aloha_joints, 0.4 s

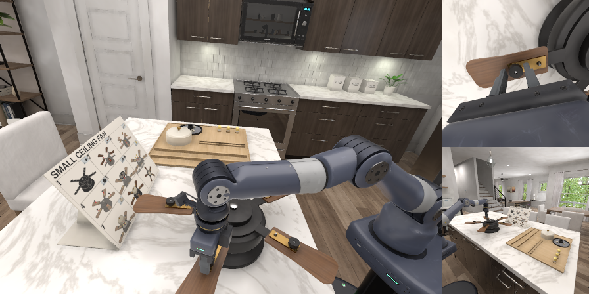R joints 3 67 20 0 94 34, 720 -39 140, -1 0 -100, -61 -80 0, 37. Torso joints 560. Base. Camera 835 265 614, -33 -82 -47, -94 34 7
[0.061, 1.168, 0.346, 0.004, 1.633, 0.590, 0.33, 0.560, 0.000, 0.000, 0.000]

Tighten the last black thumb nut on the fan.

[0.060, 1.164, 0.355, 0.001, 1.626, -0.330, 0.33, 0.560, 0.000, 0.000, 0.000]
